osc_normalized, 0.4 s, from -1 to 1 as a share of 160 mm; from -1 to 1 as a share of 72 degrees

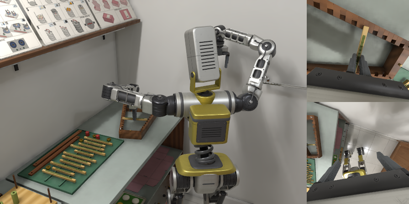R 376 -147 434, 0 0 -100, 0 -100 0, 110. L 449 351 67, 0 0 -100, -98 21 0, 11. Base. Camera -1227 342 960, 90 -6 -42, -7 -100 -1

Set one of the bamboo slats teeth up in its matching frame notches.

[0.000, 0.000, 0.000, 0.000, 0.000, 0.000, -1.00, 0.000, 0.000, -0.015, 0.000, 0.000, 0.000, 1.00, 0.000, 0.000, 0.000]
